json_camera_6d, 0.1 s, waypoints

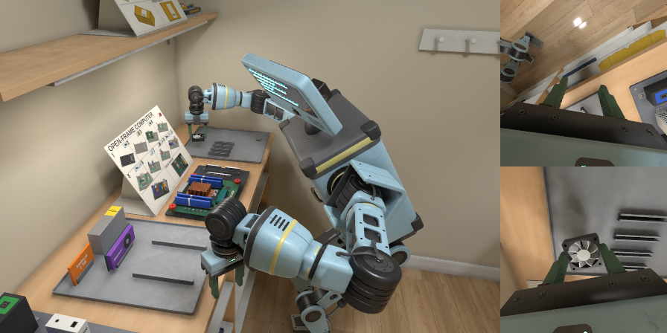R -254 -150 1703, -2 87 50, 99 -4 10, 59. L -56 292 846, -2 87 49, -82 27 -51, 58. Base. Camera 786, 2 -87 -50
{"right": {"position": [-0.254, -0.150, 1.703], "rotation": [-0.106, -0.495, 0.862, 0.994, -0.037, 0.101], "gripper": 0.059}, "left": {"position": [-0.056, 0.292, 0.846], "rotation": [0.573, 0.415, -0.707, -0.819, 0.267, -0.508], "gripper": 0.058}, "base": [0.000, 0.000, 0.000]}

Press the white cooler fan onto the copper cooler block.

{"right": {"position": [-0.239, -0.116, 1.601], "rotation": [-0.367, -0.466, 0.805, 0.930, -0.173, 0.324], "gripper": 0.049}, "left": {"position": [-0.056, 0.292, 0.846], "rotation": [0.573, 0.415, -0.707, -0.819, 0.267, -0.508], "gripper": 0.058}, "base": [0.000, 0.000, 0.000]}
